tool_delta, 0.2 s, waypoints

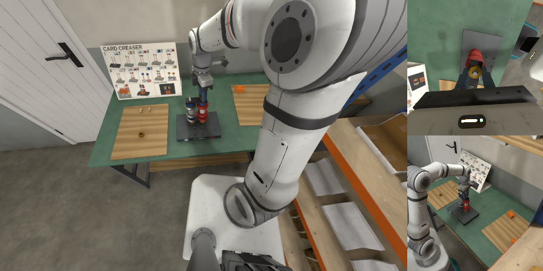R -5 429 477, 0 100 0, 36 0 -93, 29. Base. Camera 646, 0 85 53, 100 0 0

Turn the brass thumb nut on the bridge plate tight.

R500500500500501552472 B500500500
